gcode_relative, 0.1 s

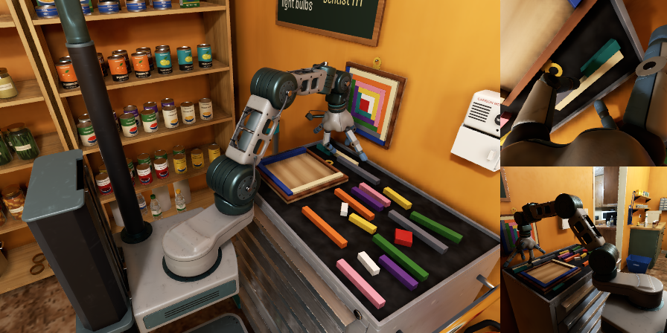R 688 192 1005, 20 2 -98, 98 7 20, 46, tips 0 -22 158, 124 0 138, 0 43 158, -124 0 138. Base. Camera -34 -585 1567, 35 77 -54, 90 -43 -2

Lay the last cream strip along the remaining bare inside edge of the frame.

G91 G1 X0.0 Y0.0 Z0.0 A0.0 B0.0 C0.0 S35.0
M100 (middle) 0.0 -4.1 0.0
